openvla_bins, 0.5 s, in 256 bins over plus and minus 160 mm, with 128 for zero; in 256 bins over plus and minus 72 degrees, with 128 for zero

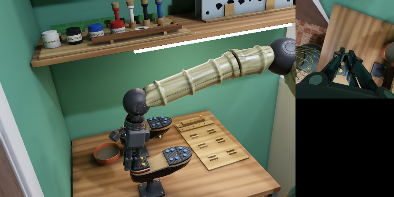R -55 220 933, -9 91 41, -25 -42 87, 12. Base. Camera 792, -10 -88 -46

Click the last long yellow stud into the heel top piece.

128 123 126 128 128 129 41 128 128 128
